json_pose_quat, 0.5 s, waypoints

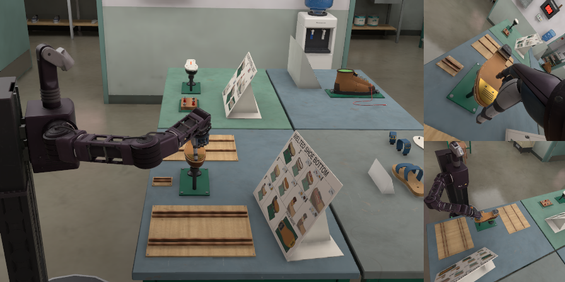R 546 -83 176, 0 0 -100, 27 96 0, 60, tips 13 -10 103, 13 89 104, 5 37 63, -8 34 55, -18 33 50. Base. Camera 137 -1671 970, 26 87 -41, 96 -27 2
{"arm": {"position": [0.546, -0.083, 0.176], "rotation": [0.001, 0.138, 0.990, 0.001], "gripper": 0.060, "thumb": [0.013, -0.010, 0.103], "index": [0.013, 0.089, 0.104], "middle": [0.005, 0.037, 0.063], "ring": [-0.008, 0.034, 0.055], "little": [-0.018, 0.033, 0.050]}, "base": [0.000, 0.000, 0.000]}

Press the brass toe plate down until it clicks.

{"arm": {"position": [0.546, -0.084, 0.176], "gripper": 0.030, "thumb": [0.013, 0.011, 0.091], "index": [0.013, 0.068, 0.092], "little": [-0.018, 0.033, 0.051]}, "base": [0.000, -0.001, 0.000]}
